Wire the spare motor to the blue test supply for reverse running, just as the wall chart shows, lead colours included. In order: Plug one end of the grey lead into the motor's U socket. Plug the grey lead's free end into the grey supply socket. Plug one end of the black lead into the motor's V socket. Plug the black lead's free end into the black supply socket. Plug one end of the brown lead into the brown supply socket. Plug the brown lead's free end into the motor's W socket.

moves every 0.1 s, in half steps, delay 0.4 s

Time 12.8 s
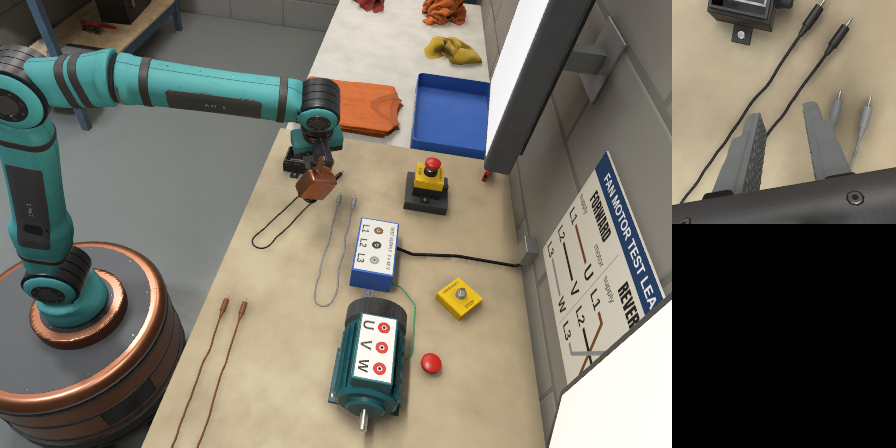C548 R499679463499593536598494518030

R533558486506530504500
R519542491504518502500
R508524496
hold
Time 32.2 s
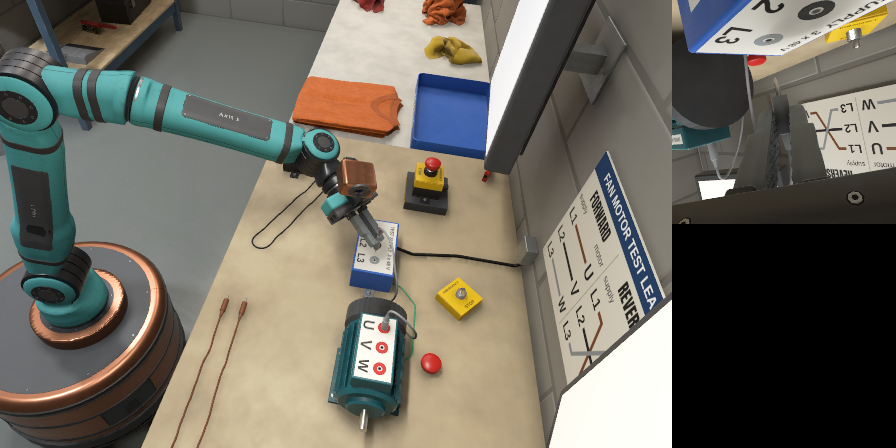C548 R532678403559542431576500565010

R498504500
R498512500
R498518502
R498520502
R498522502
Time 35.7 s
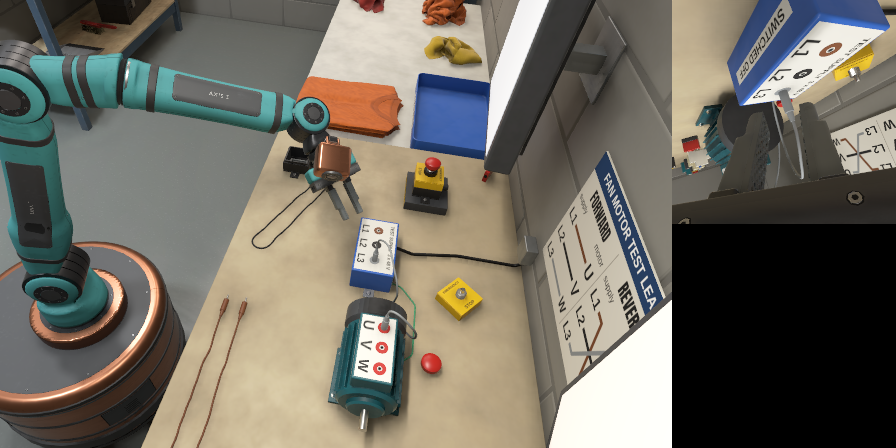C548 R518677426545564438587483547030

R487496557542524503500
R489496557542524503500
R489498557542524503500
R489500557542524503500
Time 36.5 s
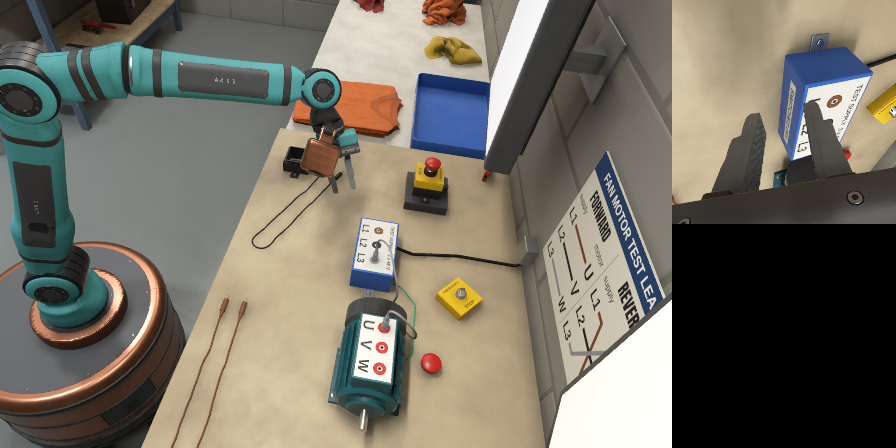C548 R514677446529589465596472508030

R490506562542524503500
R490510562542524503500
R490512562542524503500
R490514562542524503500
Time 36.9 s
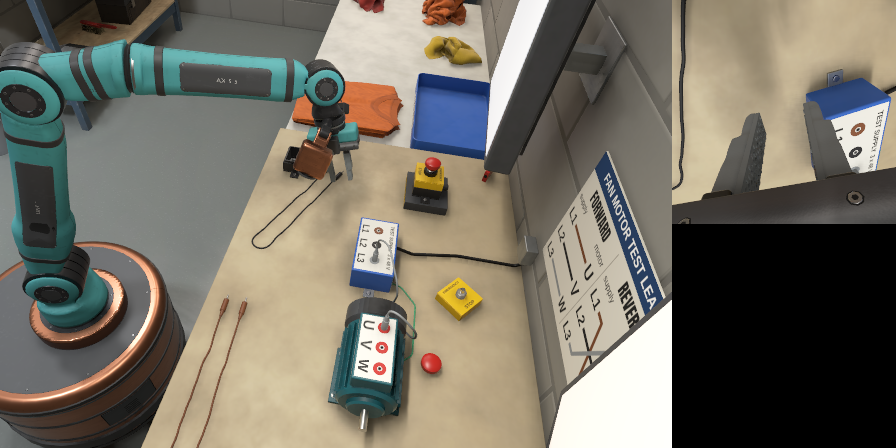C548 R512677455524596484596474488030

R492516562542524503500
R492520562542524503500
R492526562542524503500
R491536558542524501500
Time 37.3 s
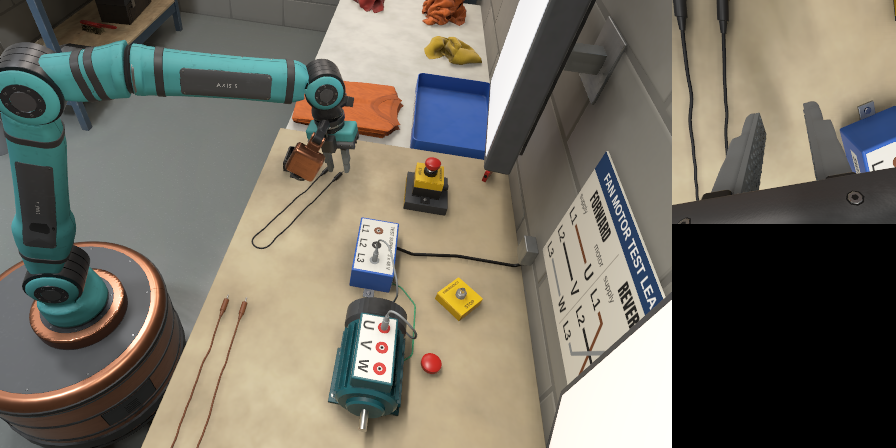C548 R511680466521598504593481469030

R493544552538524500500
R494552538530518502500
R494552526520512501500
R497538512
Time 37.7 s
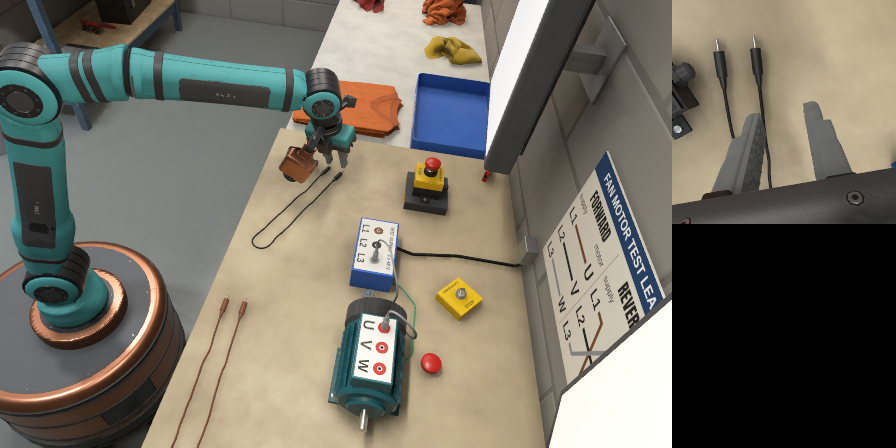C548 R510684476522595524588492453030

hold
hold
R496498500
hold
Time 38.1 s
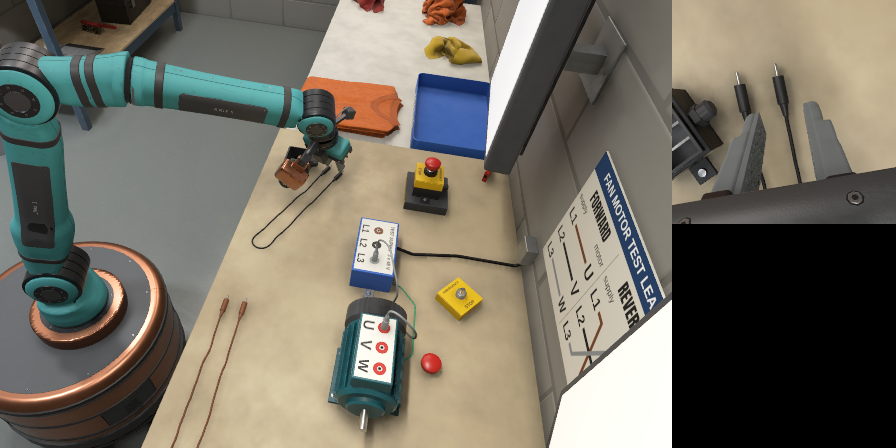C548 R509693482524591535583500445030

hold
R504512508500500500495
R509528517
R515546525
R515552525502500500500
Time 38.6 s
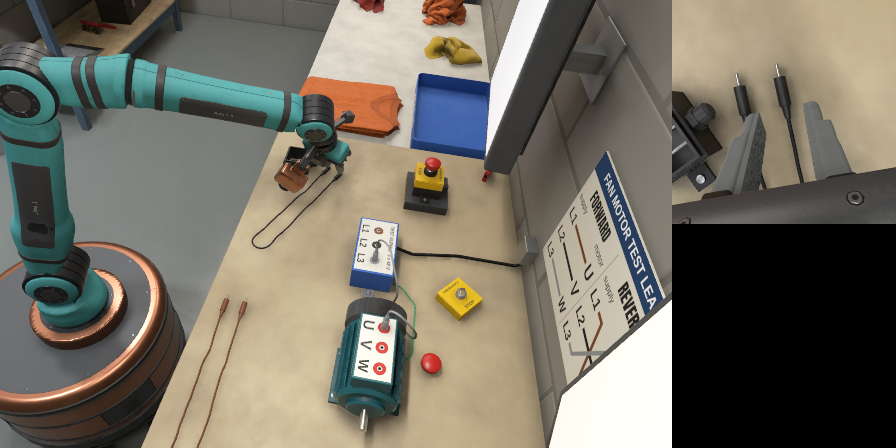C548 R509694482524591535583500445030

R509548517
R505536510
R500520504
hold
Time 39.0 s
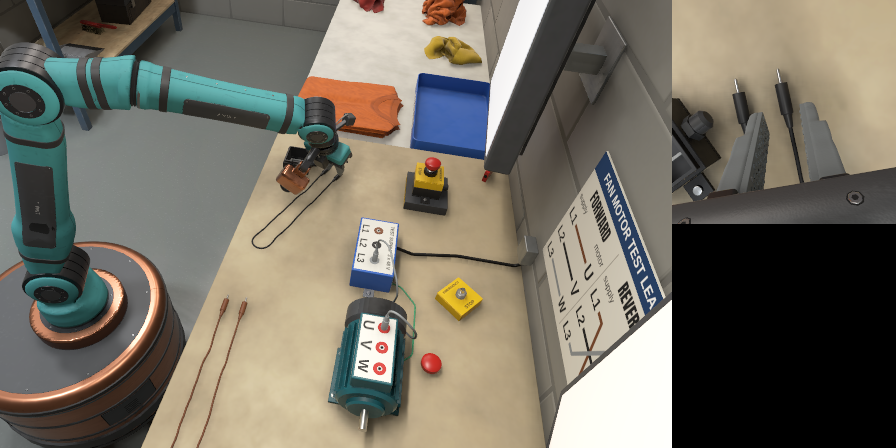C548 R511699485524591535583500445025

hold
hold
R498498498500500500474
hold
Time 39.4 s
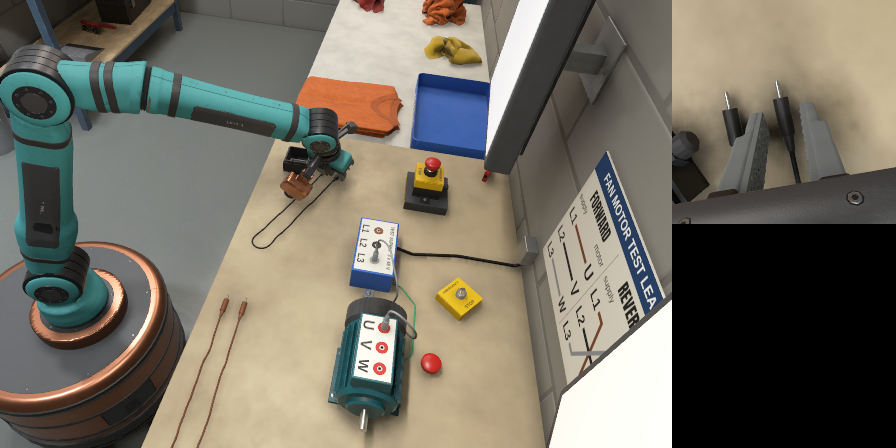C548 R512705487523590536583500445025

hold
hold
R500492498
R500470498
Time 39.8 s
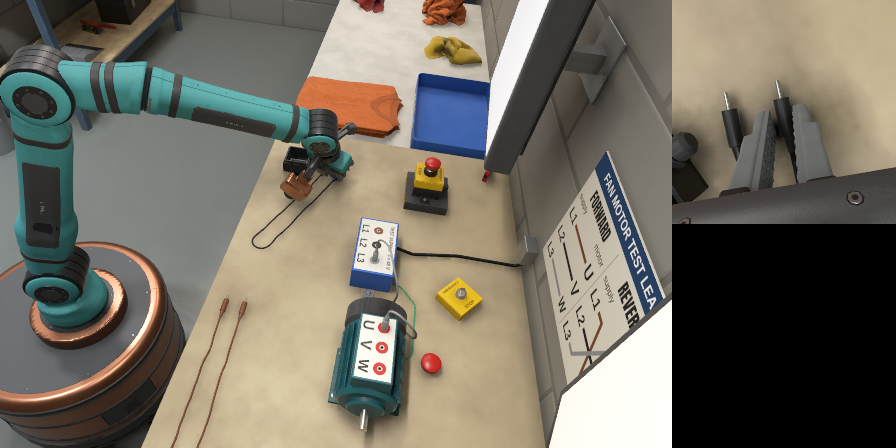C548 R512705487523590536583500445010

R498440498498498498500
R496404494496496496500
R497380490492492496500
R499366482488488493500
R500362474485484491500
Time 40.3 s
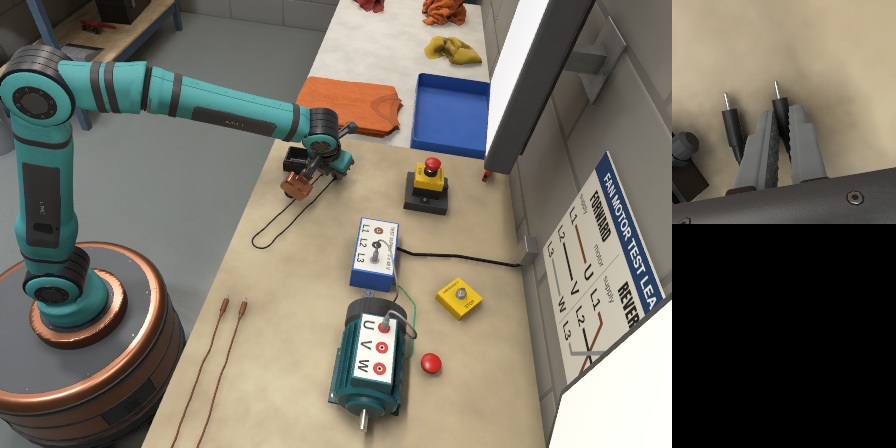C548 R512702486523590536583500445010

R500364464483480489500
R499364456479478487500
R501368444477474485500
R502372436473472482500
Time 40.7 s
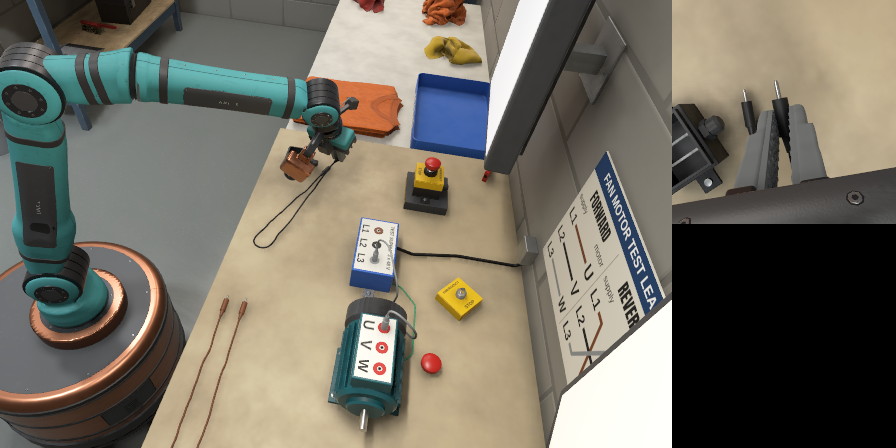C548 R512682484524592532587494450010

R502382426471470482500
R503392420469468480500
R505404416469468480500
R505414412469468480500
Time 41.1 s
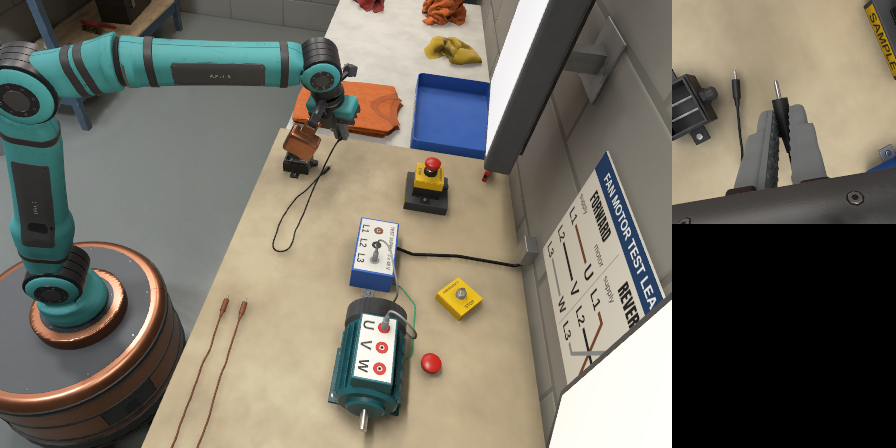C548 R512660476528593524592482465010

R505426410469470482500
R506436408469470482500
R506442406469468480500
R506448404469468480500
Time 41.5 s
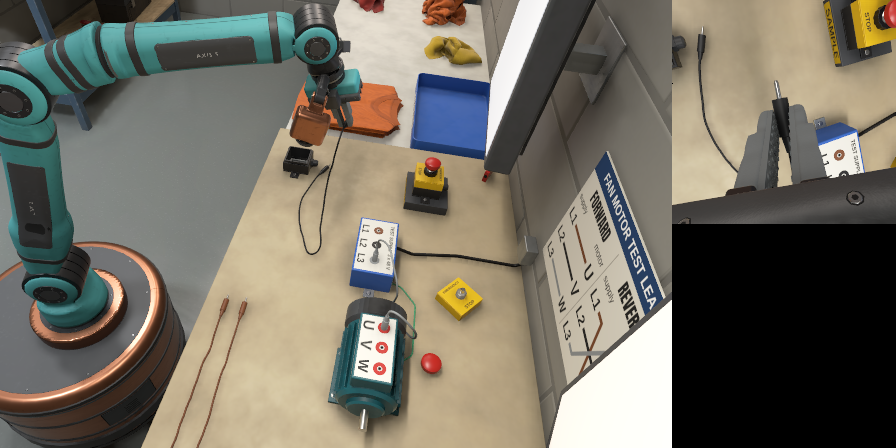C548 R514643462535593514593467487010

R506454402469468480500
R506460400469470480500
R506466400467468480500
R508472398469468480500
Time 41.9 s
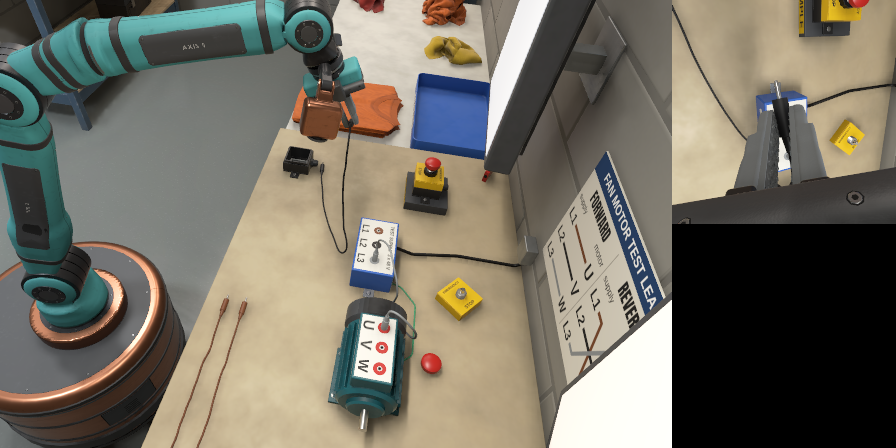C548 R515633447543590505590457511010

R508476398467468480500
R508480396469470480500
R508484396469470480500
R508488394469470480500
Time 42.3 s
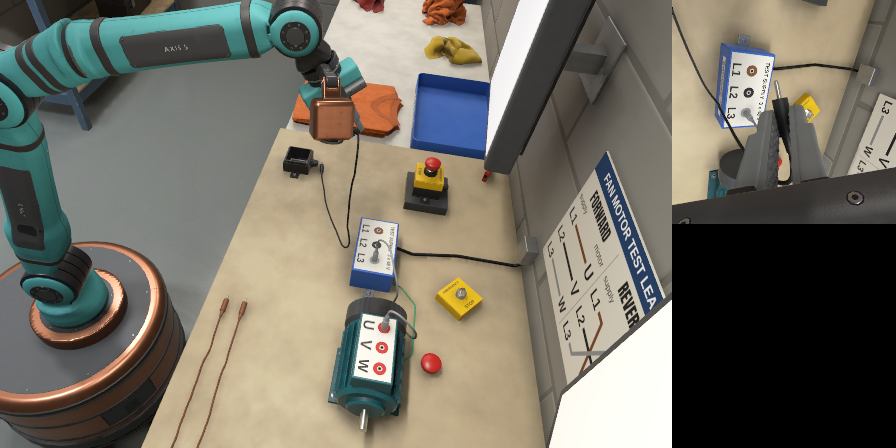C548 R517628430553585498580451535010

R508494394469468480500
R508500394467468482500
R509502392469468480500
R511506392469468480500
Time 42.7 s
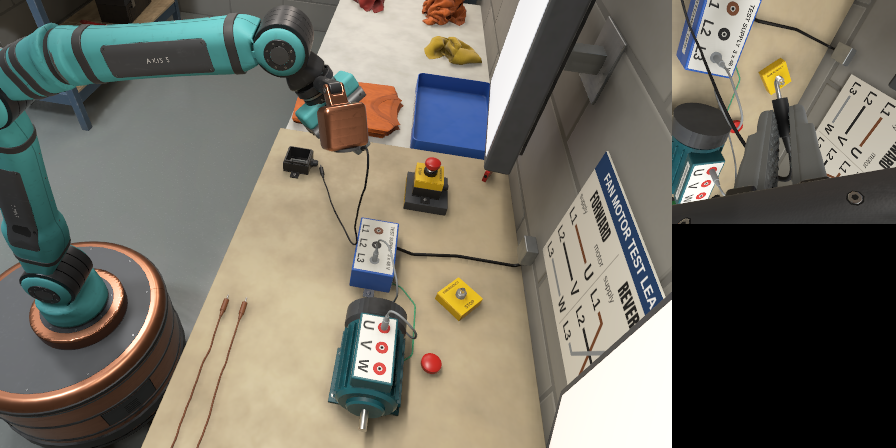C548 R519625413562578495566451557010

R511510392469468480500
R511514392469468480500
R511520392469470480500
R511524392469470480500
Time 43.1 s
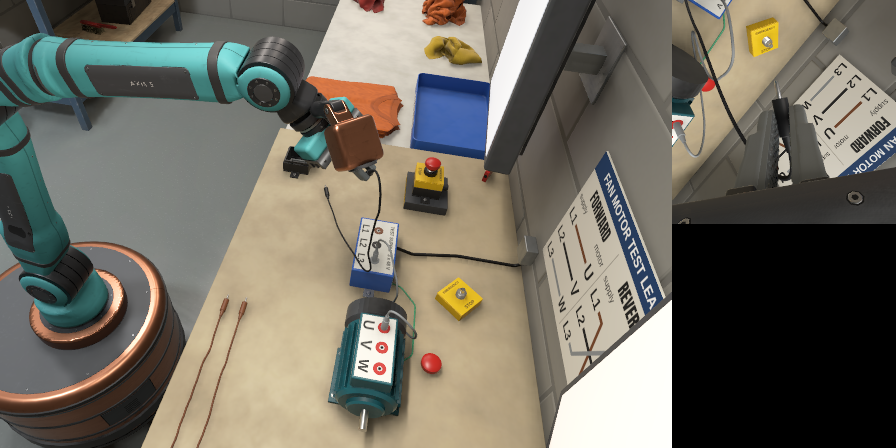C548 R521626395572570494548457576010

R513530393467468480500
R513536393467468482500
R512546395467468482500
R512554397469468482500
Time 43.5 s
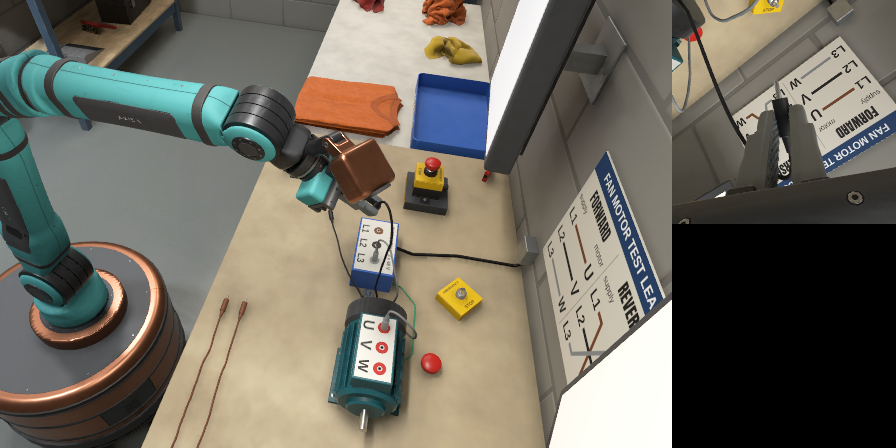C548 R524629377580560497528467590010

R512562401469468480500
R512574405471468480500
R511586417475474484500
R508592432481480487500
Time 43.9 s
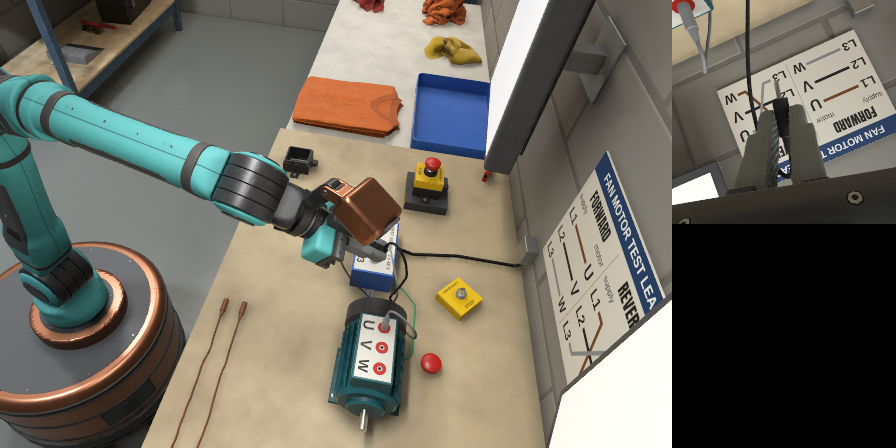C548 R526637359586551502508483598010

R505586458488488493500
R501570478
R498542492
R498518500498500500500
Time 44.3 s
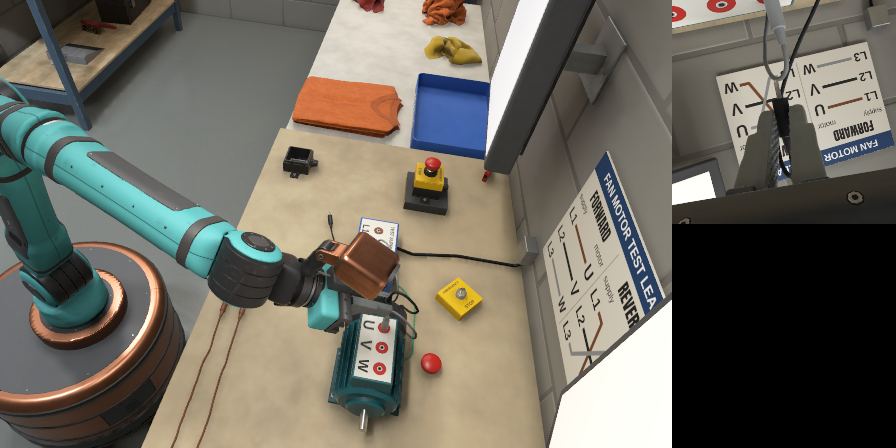C548 R529651344589544509491497600010

hold
hold
hold
hold
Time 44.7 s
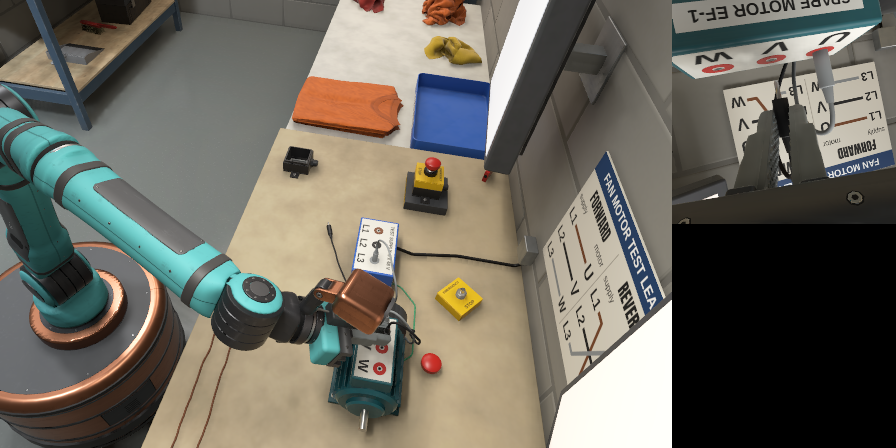C548 R529660341590543511488500599010

hold
hold
hold
R498496504
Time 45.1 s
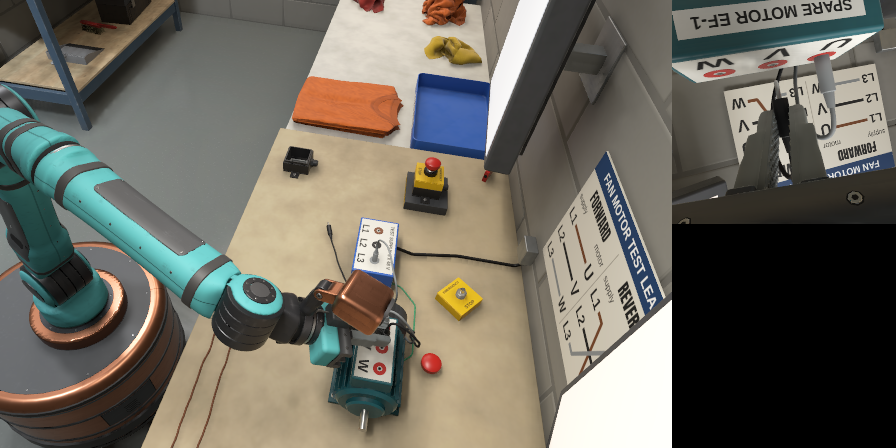C548 R529660341590543510489500599010

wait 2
R498502502
R498510502
R498516502
R498520502
R498522502
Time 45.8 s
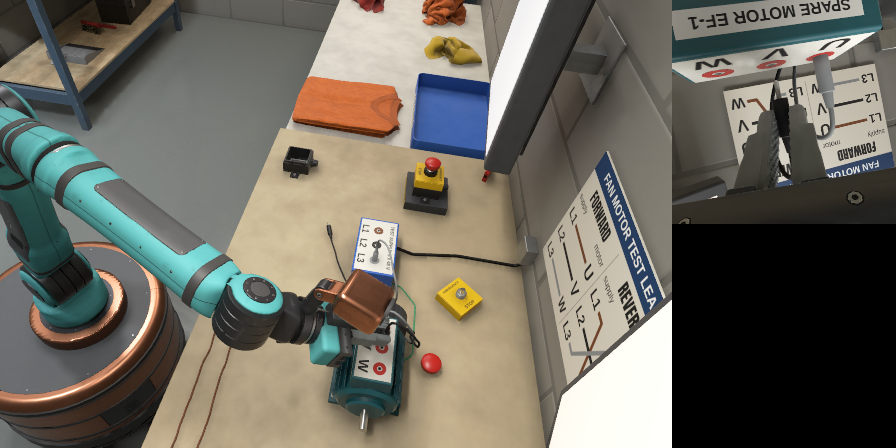C548 R529660341590543510489500599010

R498524502
R498526504
R498526504
hold
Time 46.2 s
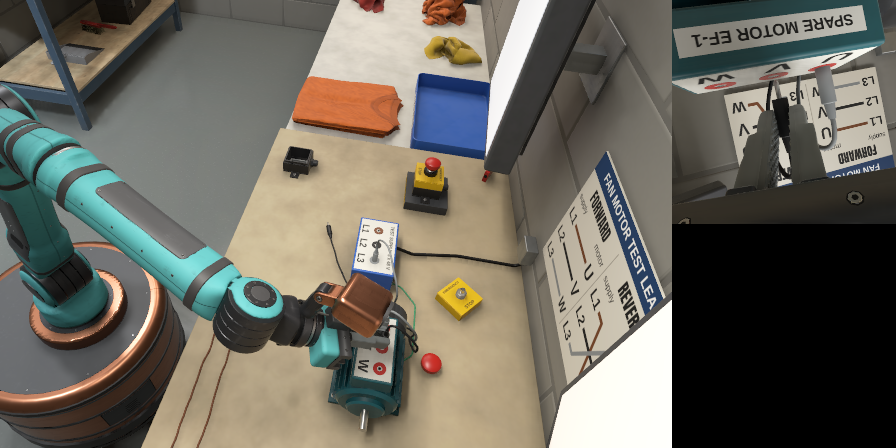C548 R529663341590543510488500599010

hold
hold
hold
R498504504
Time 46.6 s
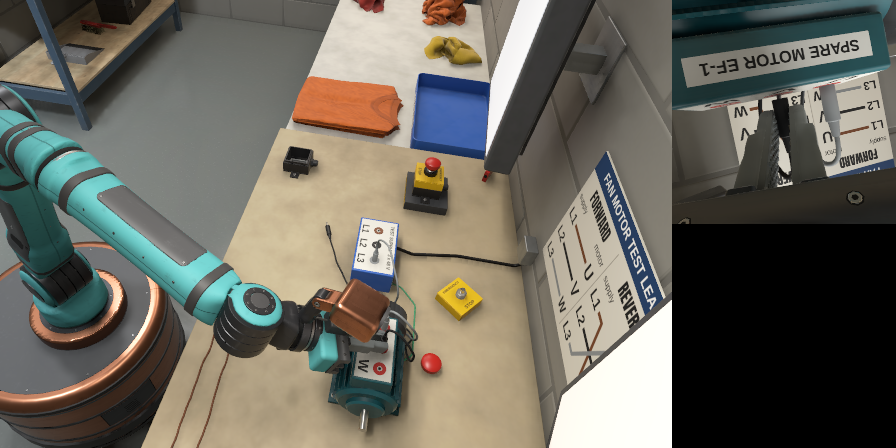C548 R529667341590541510489501599010

R498498504
R498494504
R498492504
hold
hold
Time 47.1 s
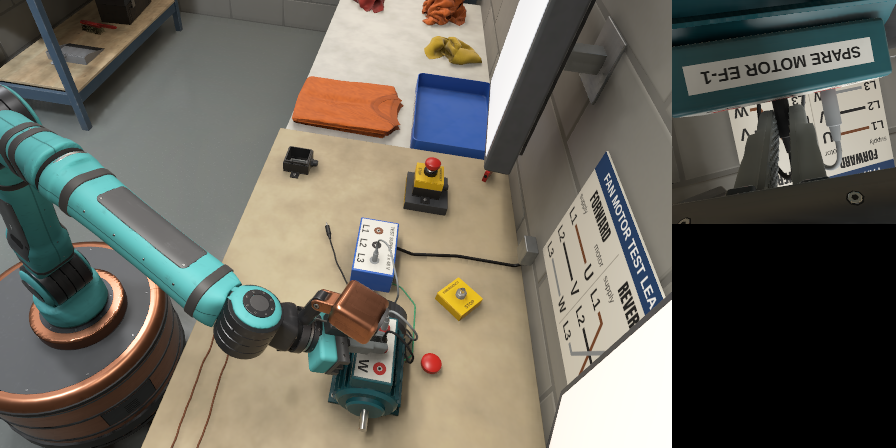C548 R529667341590541510489500599010

R498492504500500500512
hold
hold
hold
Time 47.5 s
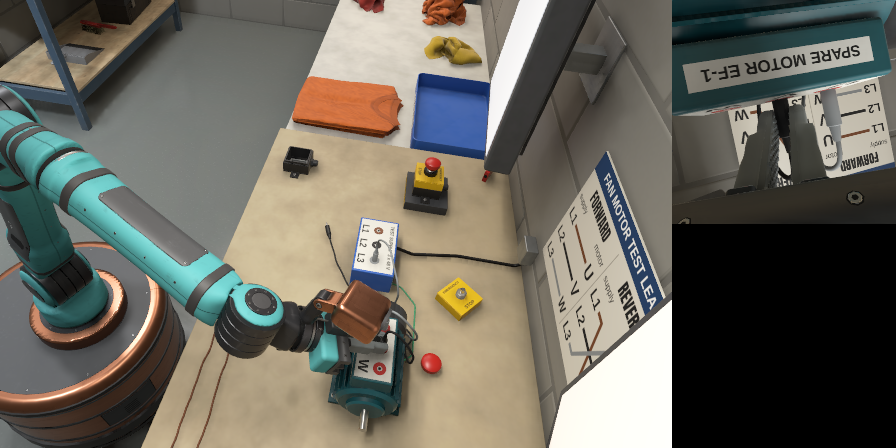C548 R529667341590543510489500599010

R494496500
R474486500
R450474503
R427466514508508506500
R420464525515516515500
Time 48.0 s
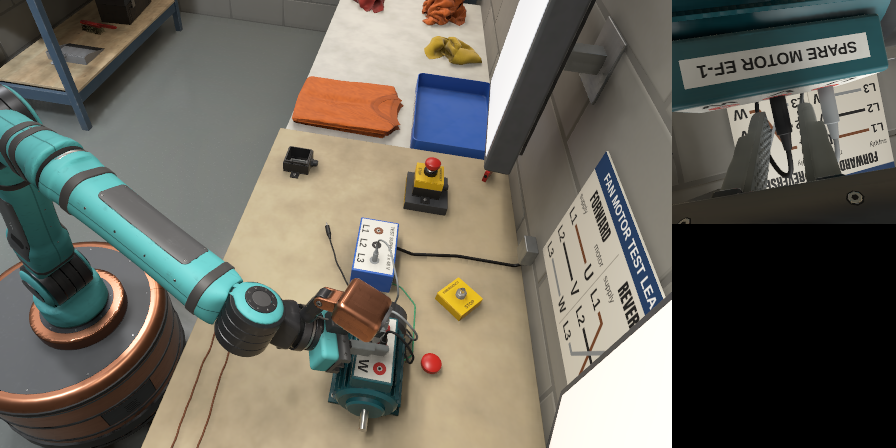C548 R529666342590543510489500599022

R430474536523524523500
R445482543524528528500
R459492548526530530500
R469498552526532530500
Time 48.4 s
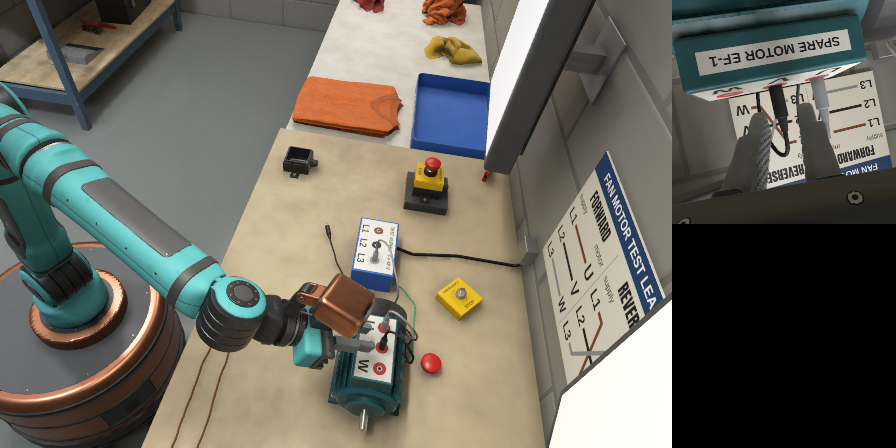C548 R520662343589545509492496600022

R475500557526532530500
R478502561526530530508
R482504563528530530500
R484504565528530530500
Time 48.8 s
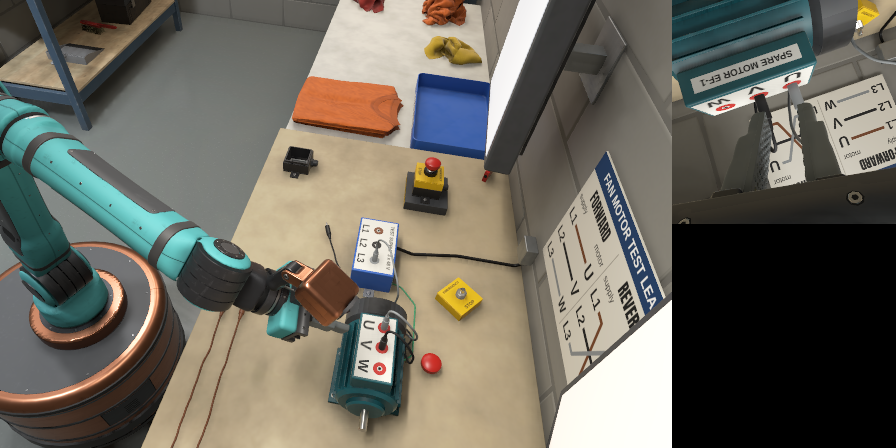C548 R512660350581558502510482598022

R488508565528532530500
R490510570526530530500
R492512570526530530500
R494512572526530530500
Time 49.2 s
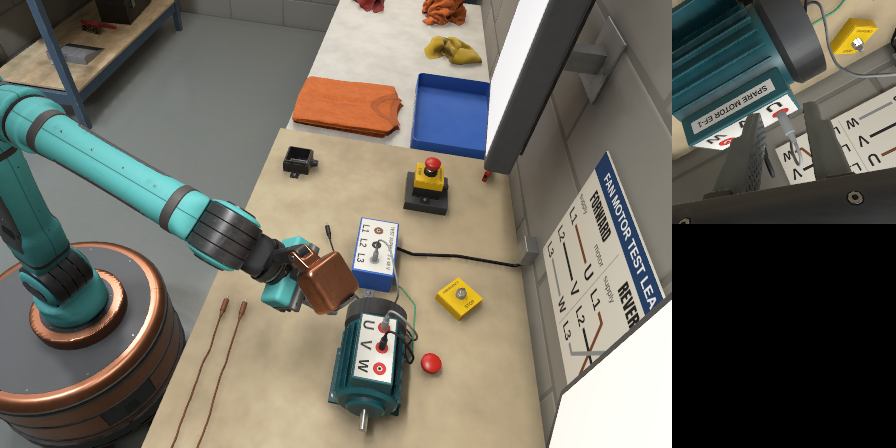C548 R509662360570571499531471590030

R493512576528530530500
R493514578528530530500
R495516580528530528500
R497518580526530528500
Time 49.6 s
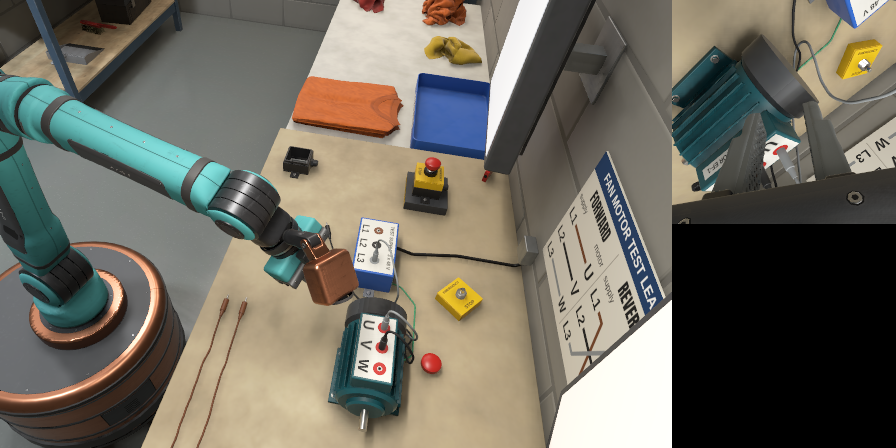C548 R507664371557582500552465578030

R497520580526530530500
R497520582526530530500
R497522584528530530500
R499526588528528530500
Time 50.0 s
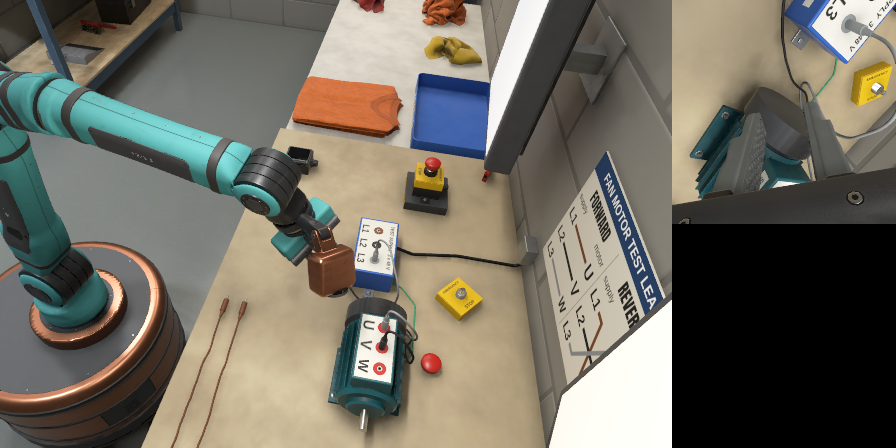C548 R507667384543590505570464561030

R499528588528528530500
R501528588528528530500
R499530588528530528500
R501536588528530528500
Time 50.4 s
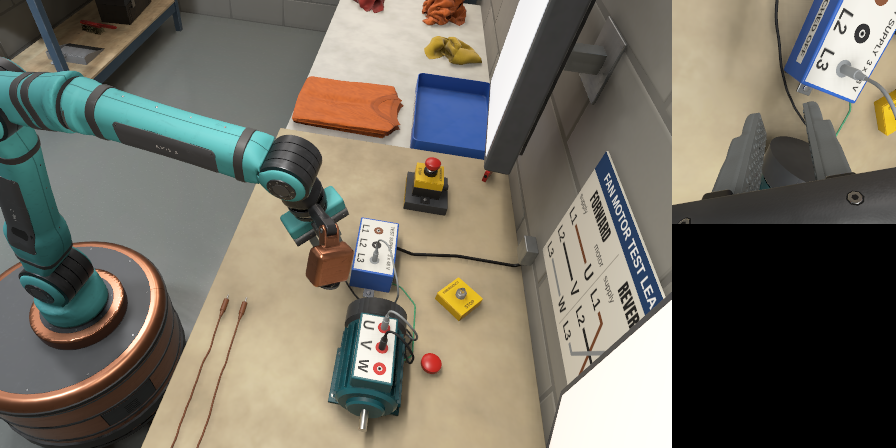C548 R506671397528595513585469542030

R499540588528530528500
R499546586528530530500
R499554582526528530500
R500560574524526528500
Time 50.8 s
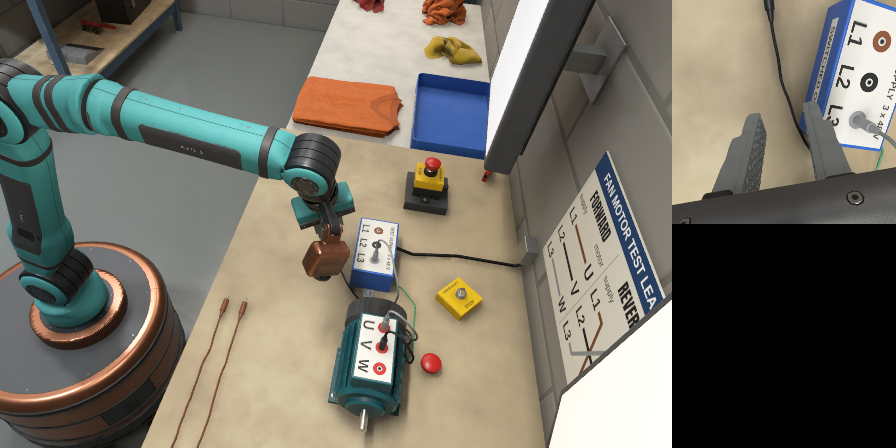C548 R506677412515596524595479522030

R500562558519520521500
R500558538513514513500
R499540520508508506500
R498518508
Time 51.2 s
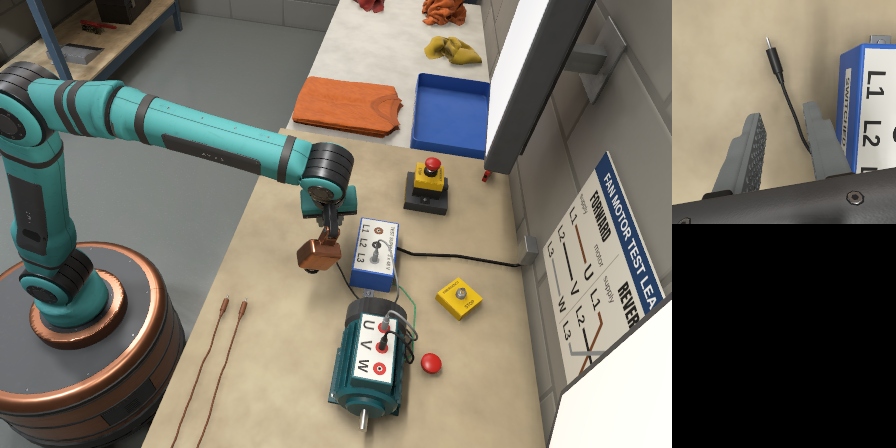C548 R506685426505593537600494504030

hold
hold
hold
hold
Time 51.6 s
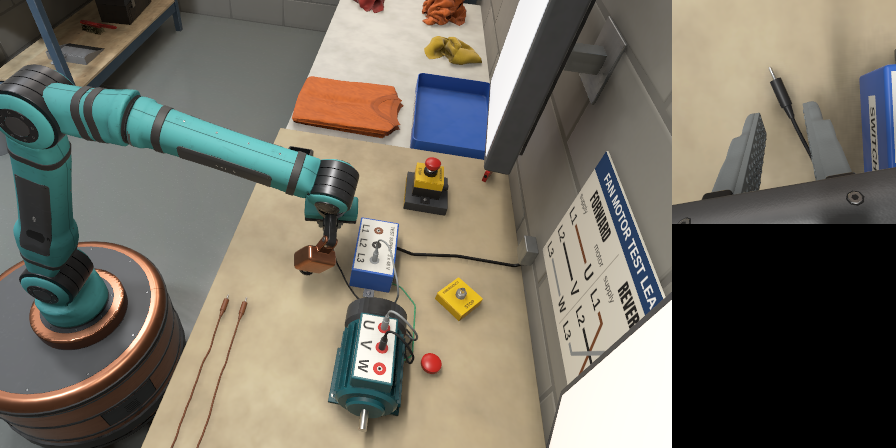C548 R506694431501591542600500497030

R498498500
hold
R498500498
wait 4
R497512512500500500497
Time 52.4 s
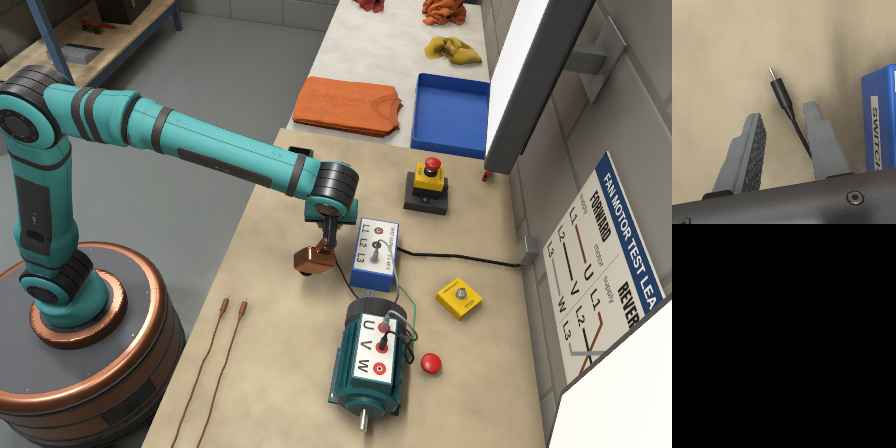C548 R507694430501591542600500497030

R499526522
R498544530
R498550528
R497548522
R497536514
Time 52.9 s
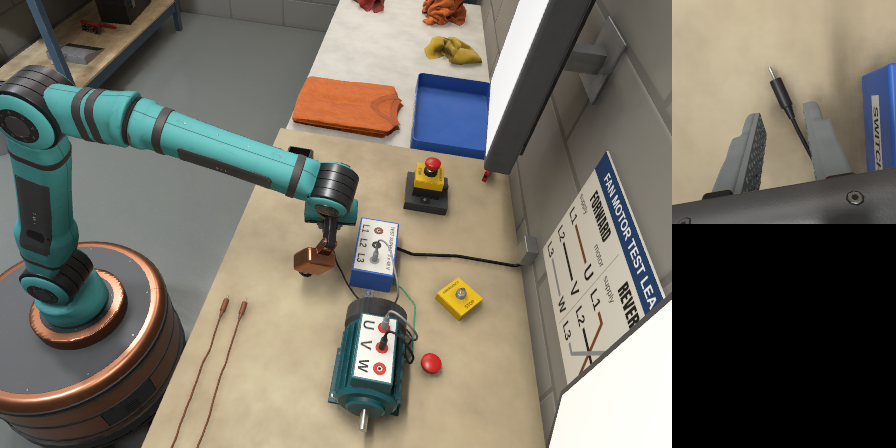C548 R506696432501591542600500497027

R498522506
hold
hold
hold
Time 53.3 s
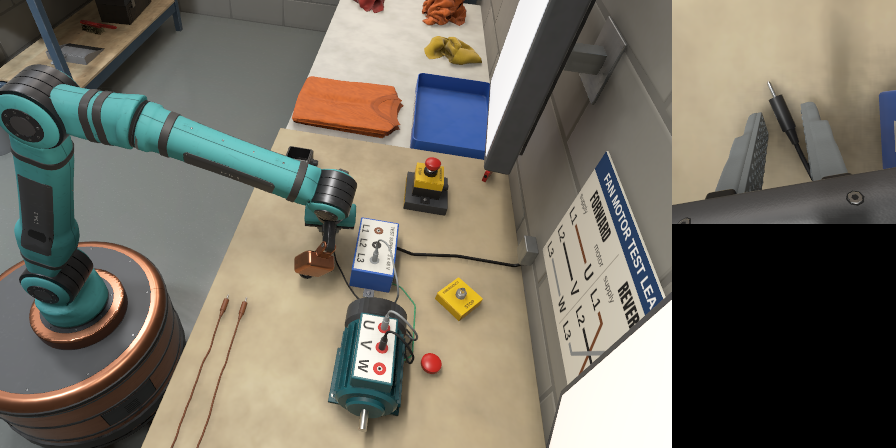C548 R506704435501591542600500497027

hold
R497496512
R495496522
R495498522
hold
R498498504
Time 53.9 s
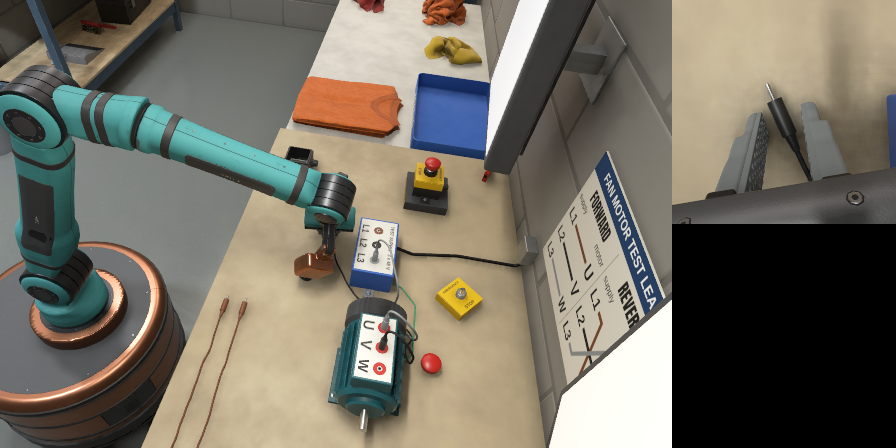C548 R506705436501591542600500497027

hold
R498496502500500500473
hold
hold
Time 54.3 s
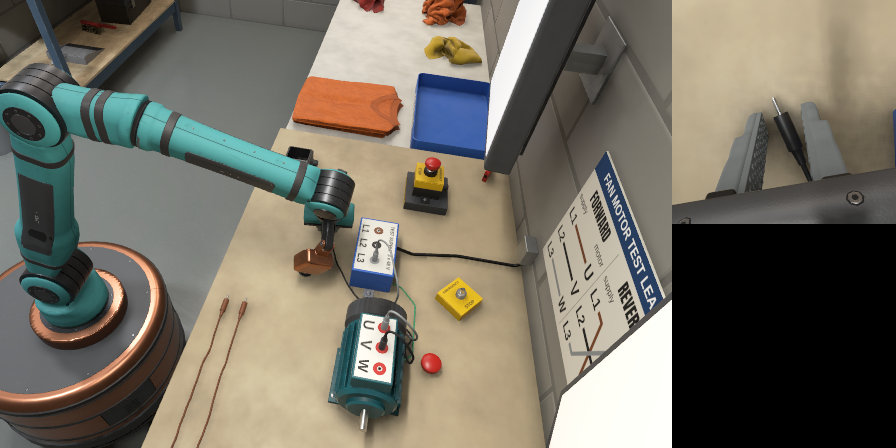C548 R506705438501591542600500497027

hold
R496484498498500498500
R492462496492498496500
R487434489482494493500
R477416483471490490500
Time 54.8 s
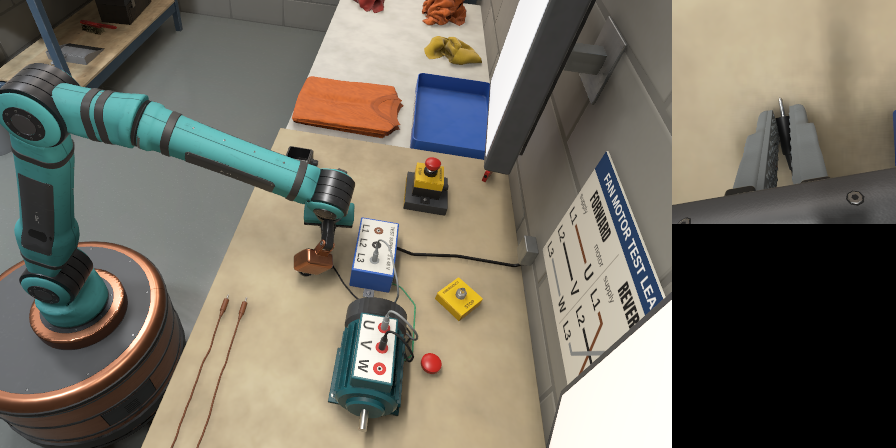C548 R506705438501591542600500497010

R473410476463486488500
R472416472459484485500
R474422472457484485500
R480430473457484485500
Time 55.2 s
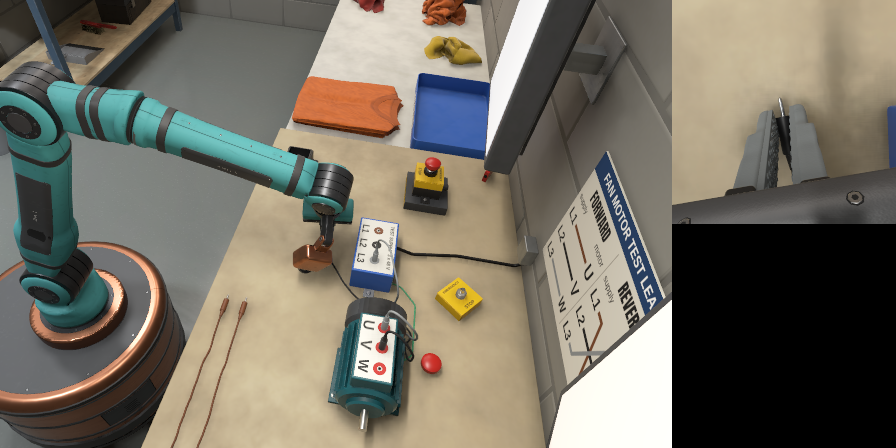C548 R505699437503593537600497499010

R483438477457484485500
R491444477457484485500
R497448482457484485500
R503452482455484485500
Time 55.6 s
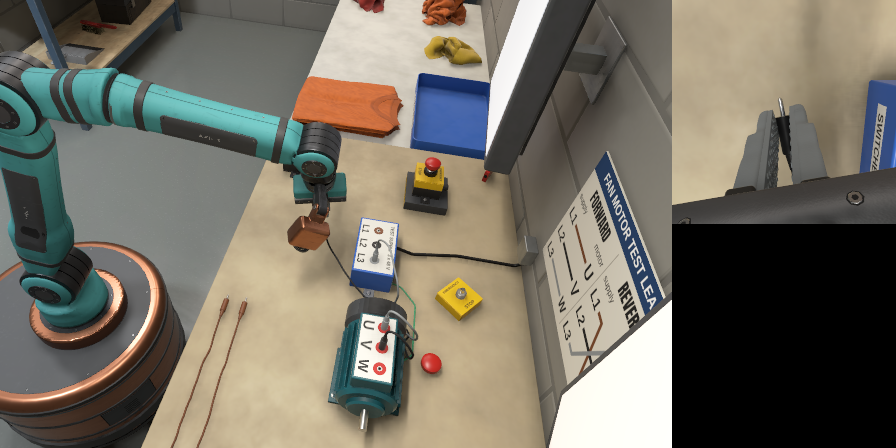C548 R501685433508598515599490509010

R509456485455484485500
R515460485455484485500
R523466485457484485500
R529470486457484485500
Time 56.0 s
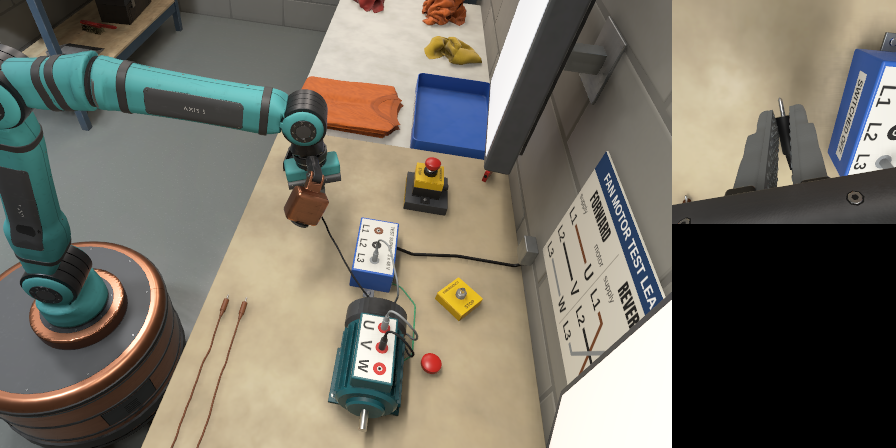C548 R499676429516598492597486521010

R535472486457482485500
R539476484457482483500
R545480483457482483500
R551486481457484483500
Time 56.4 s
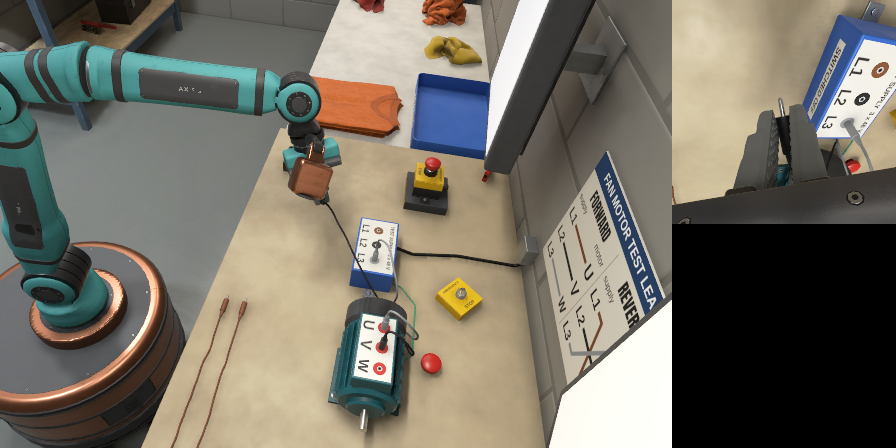C548 R502670426526592470593485534010

R557492477457484485500
R564498476457484485500
R568506472457484485500
R572516468457484483500
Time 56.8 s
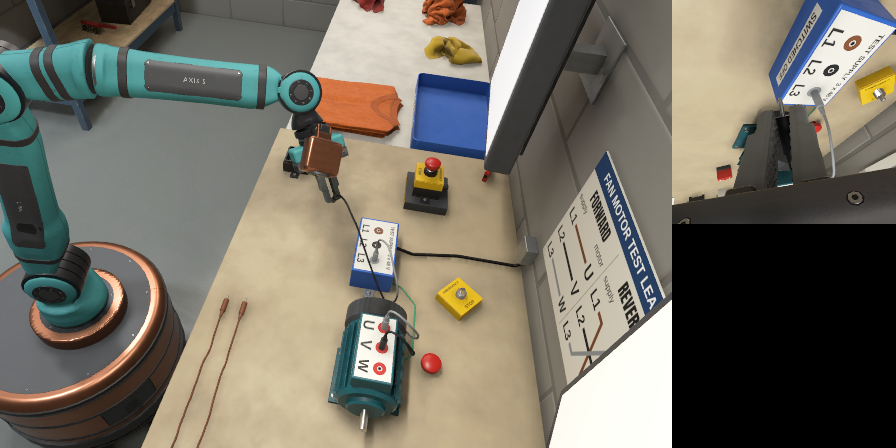C548 R509667424538579452587487547010

R572532466457484483500
R570548466461484486500
R556560469471488490500
R537562478482492493500
